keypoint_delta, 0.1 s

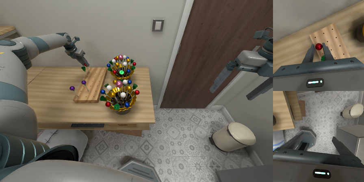R 395 317 273, 0 100 0, 96 0 -28, 128. L -450 505 765, 9 94 31, 96 0 -28, 35. Base. Camera 643, 0 75 67, 100 0 0

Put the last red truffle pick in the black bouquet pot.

R500500499500500501500500501 L500500500496499501505499498 B500500500
